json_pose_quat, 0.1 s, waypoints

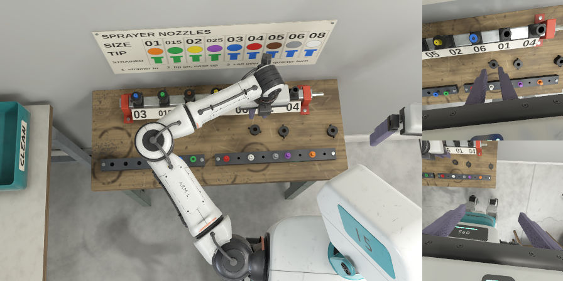R 300 -100 494, 0 0 -100, 0 -100 0, 128. L 456 181 139, 1 1 -100, 14 -99 0, 26. Base. Camera 46 279 1399, 25 2 -97, 6 -100 -1
{"right": {"position": [0.300, -0.100, 0.494], "rotation": [0.001, -1.000, 0.000, 0.001], "gripper": 0.128}, "left": {"position": [0.456, 0.181, 0.139], "rotation": [0.003, -0.998, -0.070, -0.004], "gripper": 0.026}, "base": [0.000, 0.000, 0.000]}

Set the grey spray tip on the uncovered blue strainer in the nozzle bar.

{"left": {"position": [0.428, 0.161, 0.131], "rotation": [0.000, -0.999, -0.050, 0.003]}, "base": [0.000, 0.000, -0.001]}
